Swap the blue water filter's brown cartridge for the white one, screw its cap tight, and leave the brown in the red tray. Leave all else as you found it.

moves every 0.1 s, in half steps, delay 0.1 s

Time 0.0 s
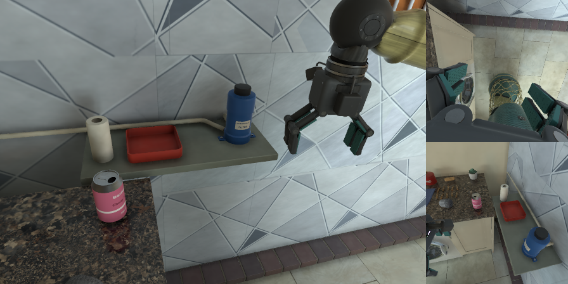C532 R558573367500600500600500505112e674546357

hold
B503500503
B510500510
B519500520
R496502503 B529501530
B538501539
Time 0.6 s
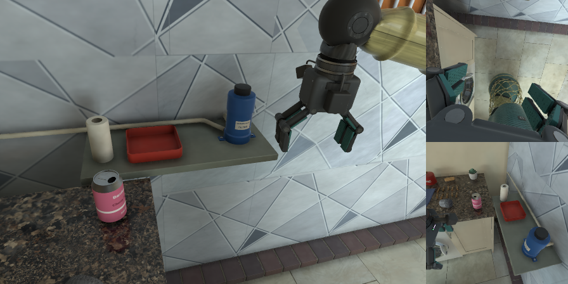C532 R550573369499600500599500511112e666546366

B546502546
R499502502 B553503554
B559503560
R496502500 B563504563
B566504567
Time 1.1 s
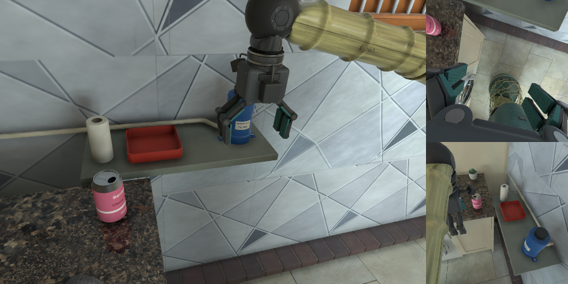C532 R518573376500600500595500531112e633546398

B569504568
B568504568
B567504568
B565504565
B560504561
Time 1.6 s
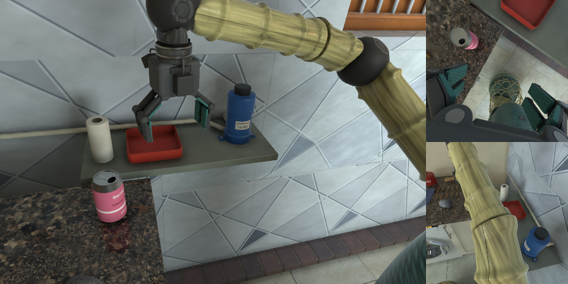C532 R478573376500600500584500554112e584546426

B555503556
B548503547
B540502540
R503498499 B532502530
B522501521
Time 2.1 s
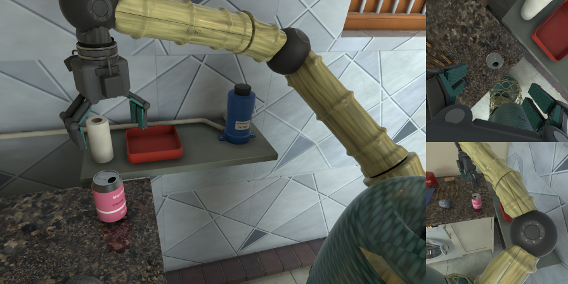C532 R454573370500600500574500567112e552546436

B512501511
R504498502
R504498500
hold
hold
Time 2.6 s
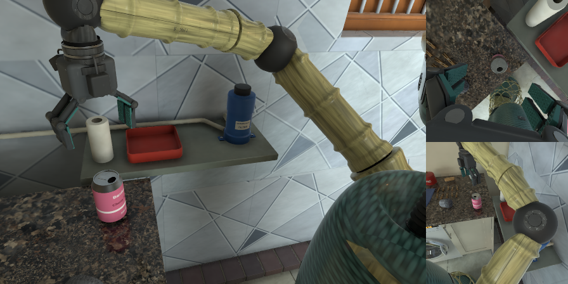C532 R450573370500600500572500569112e543546439

hold
hold
hold
hold
hold
R512496512500520500500
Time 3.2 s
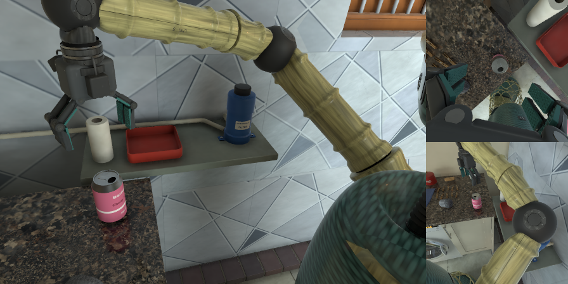C532 R449573369500600500572500570112e543546439

R523492526500542500500
R537488544500564500500
R544488552500580500500
R547486555500586500500
R549484556500588500500
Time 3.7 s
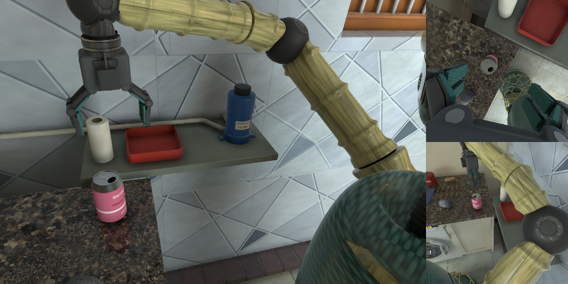C532 R458571379500600500597500523112e557538446

R547484555500588500500
R548486558500588500500
R548488558498588499500
R548490558498590499500
R549492556501590498500
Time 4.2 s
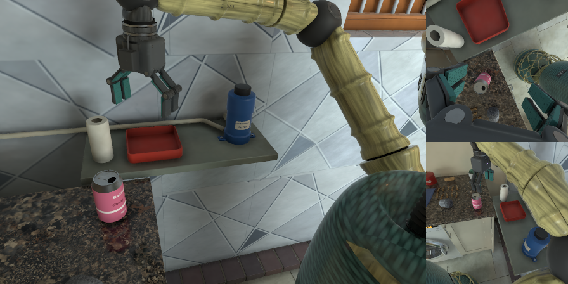C532 R471568395499600499582500443112e578528451

R549494556501588498497
R549496556500588500500
R548500558500588500500
R548500558501590498500e575464486
R547500555501590498497
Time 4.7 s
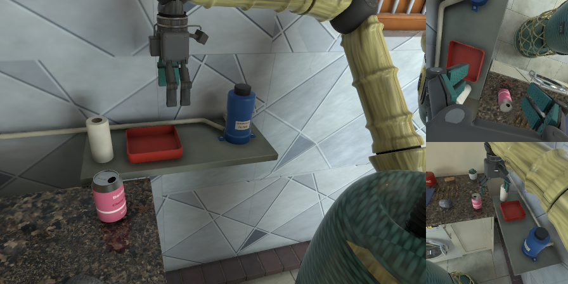C532 R484567410500600499512499401109e599519451

R548500553503588499500
R548502558502588501500e567482494
R549502556500588500500e557506520
R548500558501588498496e554508521
R547502560501588498500e551510524
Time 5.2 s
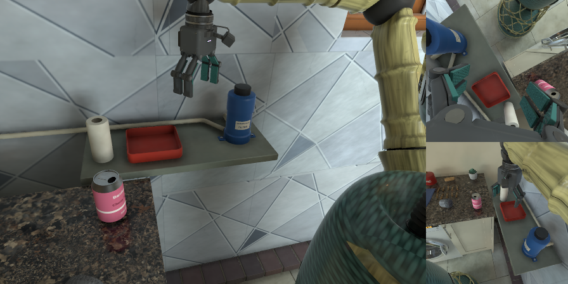C532 R498568426500600499434499425104e617516452

R548500553503588499500e552512522
R547502555501588498500e551516524
R548502558500590500497e552512516
R547502555500590500500e551514517
R548500553501588498500e550512512
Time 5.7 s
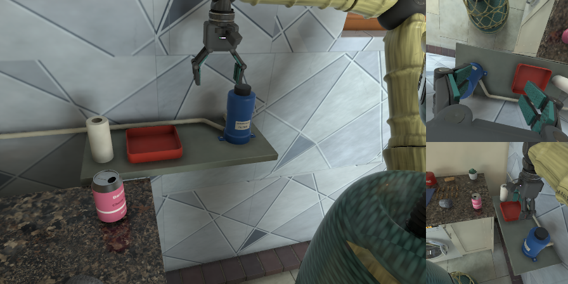C532 R511568442500600500400500499099e632520457

R547502555501588498500e547518518
R547502555501588498497e549510508
R547502555501586498500e550494488
R544500552503582499500e546486477
R534500540503566499500
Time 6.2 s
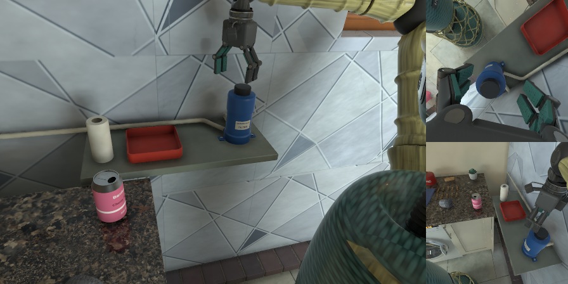C532 R523569455500600499426501568096e642522458

R524500529500546500500
R511500514500524500500
R503498504
hold
hold
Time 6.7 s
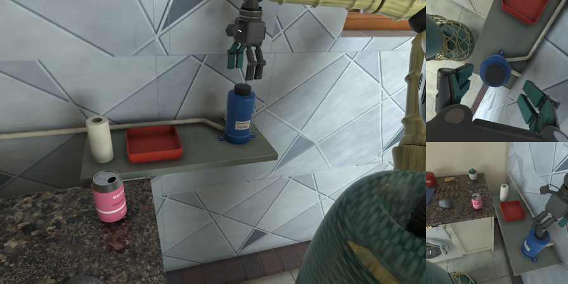C532 R529569462500600500456500590096e648520455

hold
hold
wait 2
R503526495500500500479
R505552489500500500473
R504556491
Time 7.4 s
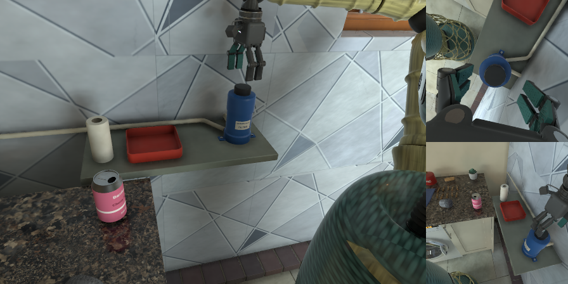C532 R529571462500600500456500590096e649520455

R502546496
R501526498
hold
hold
R498498499500500500460
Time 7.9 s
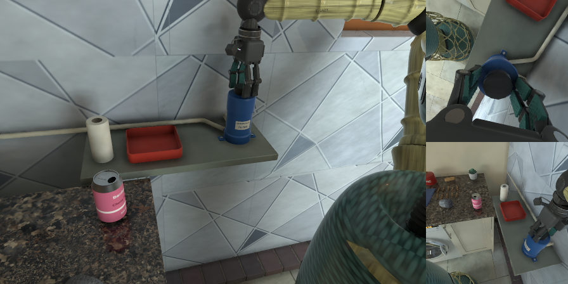C532 R529581461500600500456500590069e650522457

R498500499500500500460
R500500500501500498460
R501500498501500498460
R501500498500502500490
R501500498500502500490
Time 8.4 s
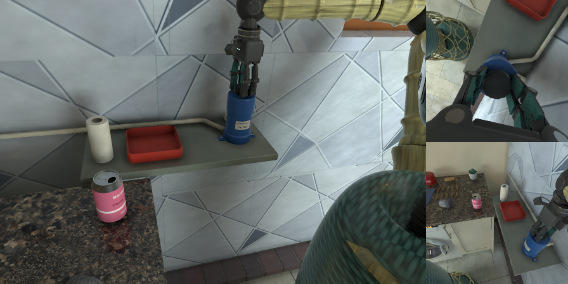C532 R529581461500600500456500590051e649522457

R501500498500500500490
hold
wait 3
R501500498500474500500e502518519
R501500498500442500500
R501500498500412500500
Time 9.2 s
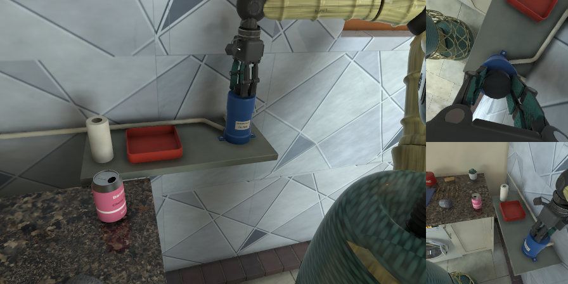C532 R529581461500600500445500584051e649525460

R501500498500394500500
R501500498500388500500e497550549
R501500498499388502500
R501500498497388501500
R501500498498388499500
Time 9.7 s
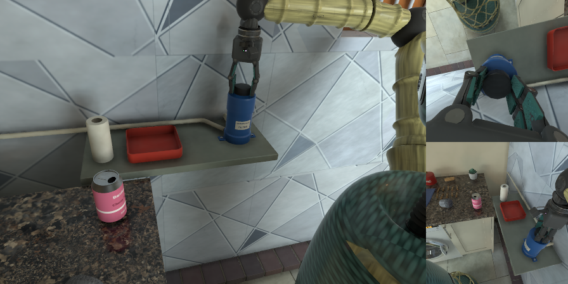C532 R529581461500600501400500501051e648536472

R501500498498388499500e491546538
R499500497498388499500
R499500497498390499500
R499500497498388499500
R499500497498390499500e486540529
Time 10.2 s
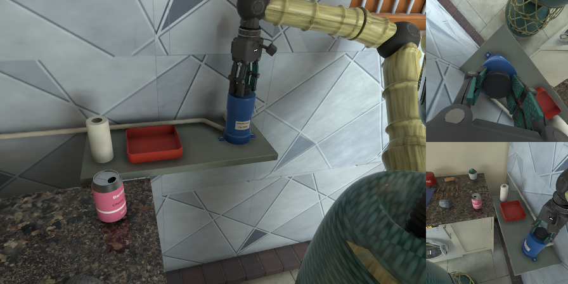C532 R529580461500600500449500414051e646547480

R499500497498390499500
R499500497498390499500
R499500497498392499500
R499500497498394499500e485536524
R499498497498394499500
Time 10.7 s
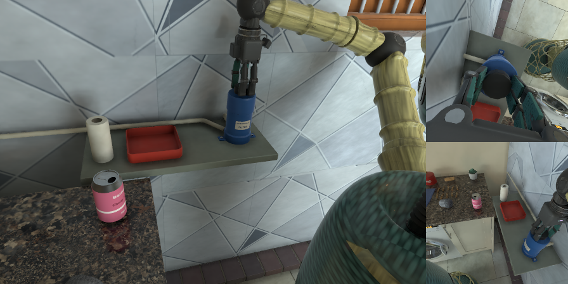C532 R529580461500600500547501412051e642556486

R499498497498394499500
R499498497498396499500
R499498497498394499500e481534518
R499498497498394499500
R499498497498394499500
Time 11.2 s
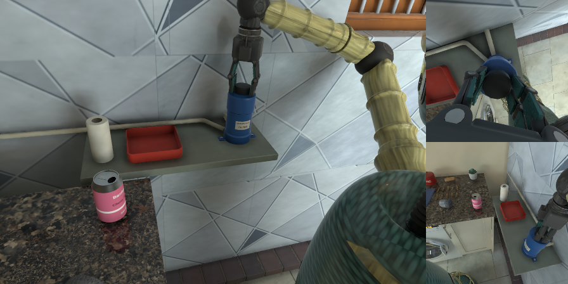C532 R529580461499600500600501491051e638565491

R499498497499396497500
R499498497499394497500e477532516
R499498497499394497500
R497498496501408498500
R499498497501438498500e498496499
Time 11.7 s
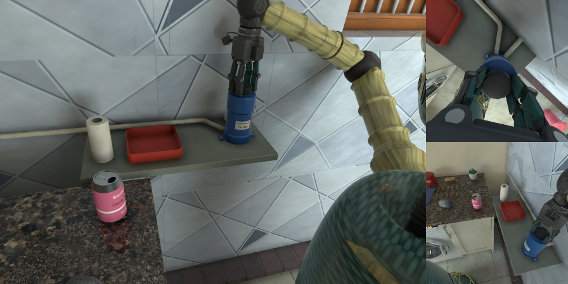C532 R529580461500600500563500578051e633573495

R499500497501464498515e508482493
hold
hold
R498498499500500500500
R498498499500512500500e507486494
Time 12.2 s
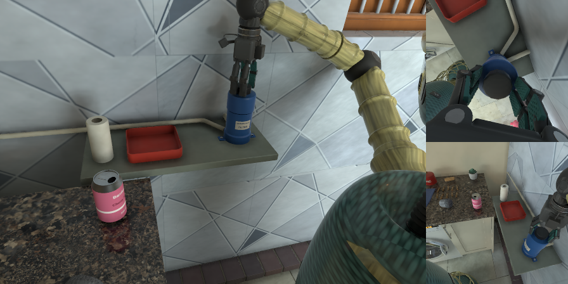C532 R529580461500600500543500590066e634570494

R500498500500538500500
R501498498500566500500
R501500498500590500500
R500500500500602500500
R498498499502604501500
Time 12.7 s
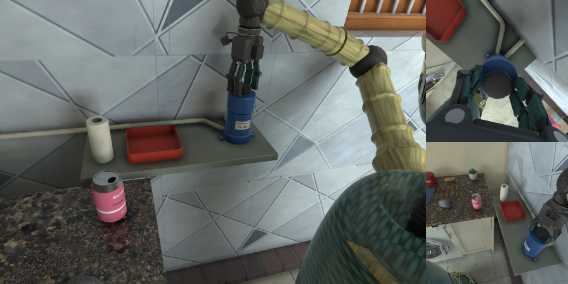C532 R529580461500600500578500562066e637565491

R499498497503604499500
R499500497500606500500
R500500500500606500500
R500500500500606500500e515472483
R500498500500606500500
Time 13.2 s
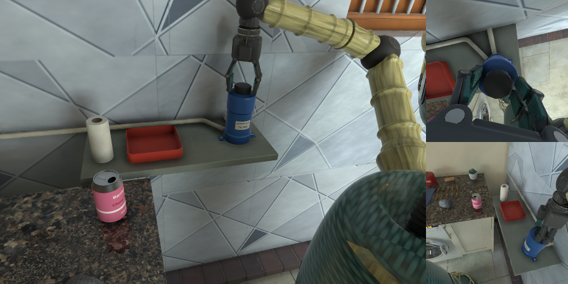C532 R529580461501600500591499460066e642554485

R498498499502608501500
R501498498502610501500
R501500498500610500500e513468477
R500500500500610500500
R500500500500610500500
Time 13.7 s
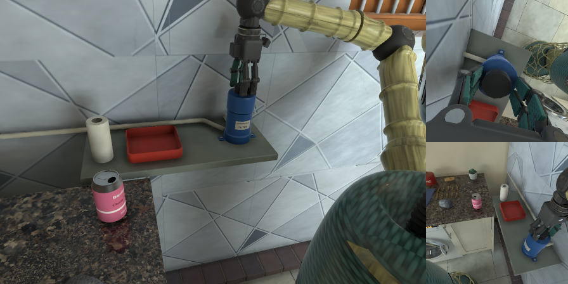C532 R529580460500600500523500403066e645547480

R499498497502612501500
R499498497502610501500e510464469
R500498500500610500500
R500500500500610500500
R499498497501612498500
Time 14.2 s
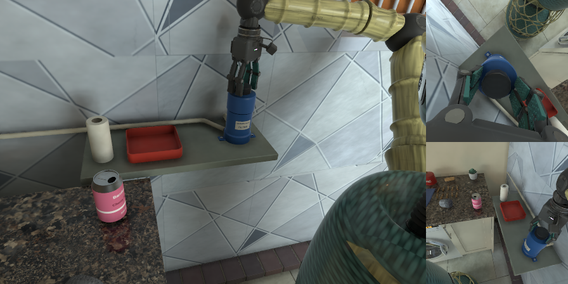C532 R529580461500600499421499439066e649534469

R499498497501612498500e504456458
R500498500502610501500
R500500500502610501500
R501498498500610500500
R498498499501610498500
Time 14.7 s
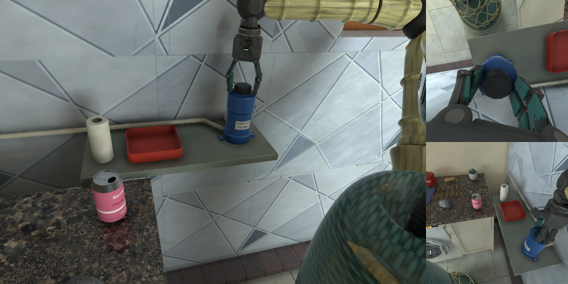C532 R529580461500600500408500538066e649521456

R500498500503606499500e495454445
R500498500502578501500e498480475
R501500498500546500500e501502503
R500502500500520500500
R498500499500506500500
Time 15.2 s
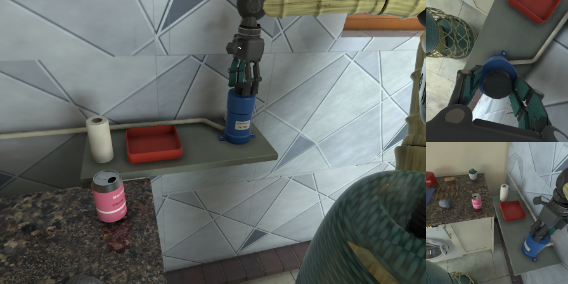C532 R529580461500600500455500590066e649516450

hold
hold
R499502502500500500460
R500500500500500500460
R501498498500498500460
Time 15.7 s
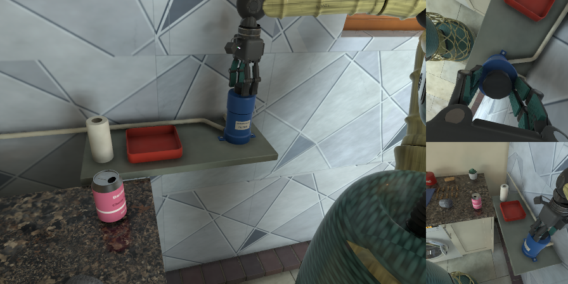C532 R529580461500600500457500590052e649516450

R501498498500498500490
R501498498500496500490e500510513
R499498497500472500490e504538548
R499498497500444500500
R498498499499418502500
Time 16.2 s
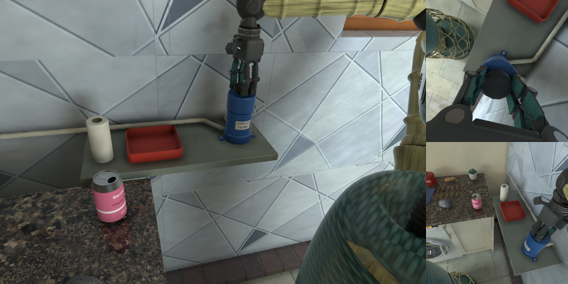C532 R529580461500600500444500583051e649522457

R498498499499398502500
R498498499498390499500
R498498499498388499500
R498498499498390499500
R498498499498390499500
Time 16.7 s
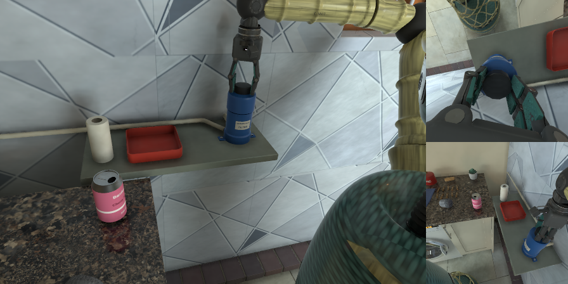C532 R529580461500600501401500511051e649531467

R498498499498388499500
R498498499498388499500
R498498499500388500500e488546536
R498498499500388500500
R496498498498388499500
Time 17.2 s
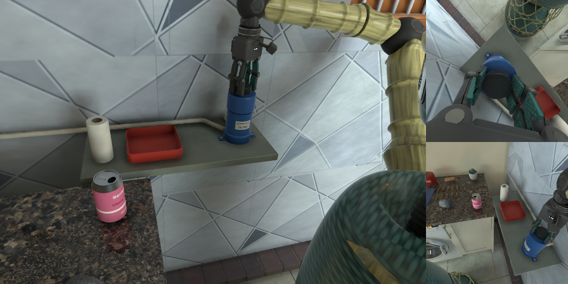C532 R529580461500600500449500414051e646545478

R497498496498390499500
R497498496497390501500
R499498497497388501500e486538526
R499498497497390501500
R497498496497392501500
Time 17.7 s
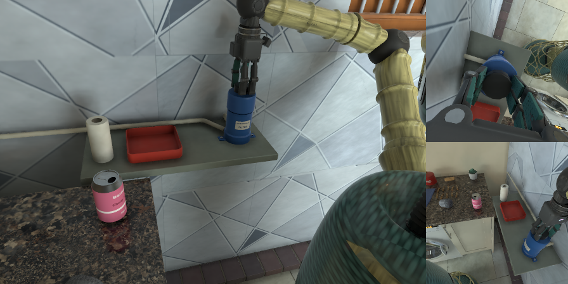C532 R529579461500600501539501408051e643552483

R497498496498394499500e483536523
R497498496498394499500
R497498496498394499500
R497498496498394499500
R499498497498394499500
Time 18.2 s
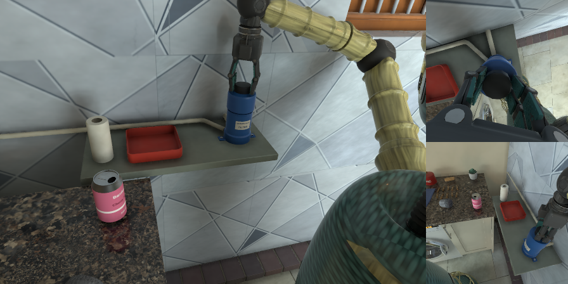C532 R529579461500600501600501493051e639562490

R499498497499394497500e477532516
R499498497499394497500
R497498496499394497500
R499498497501412498500
R499498497500440500500e498498499
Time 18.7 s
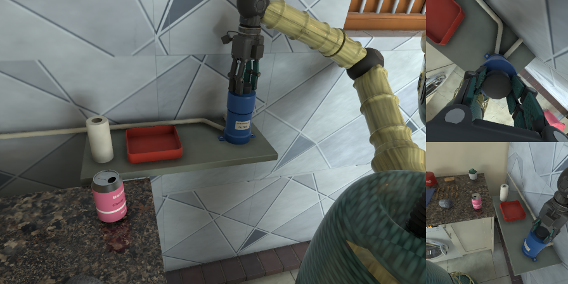C532 R529579461500600500568500573051e635569493

R499498497500468500515e505484494
R499498497500486500500
hold
hold
R500500500500516500500e509482491
